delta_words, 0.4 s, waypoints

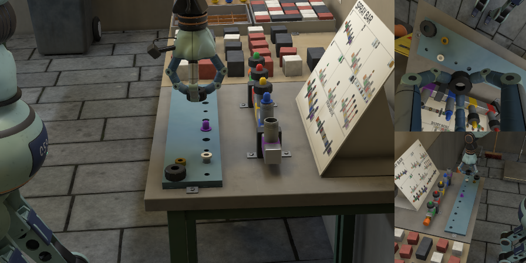R -23 507 1294, 0 100 0, 7 0 100, 37, tips 0 -26 132, 23 13 131, -23 13 132. Base. Camera 647, -2 41 91, 100 4 0

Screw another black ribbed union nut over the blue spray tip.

R right 61 up 17 away 13 ccw 17 close 15t500507496i490494495m510494494 B500500500
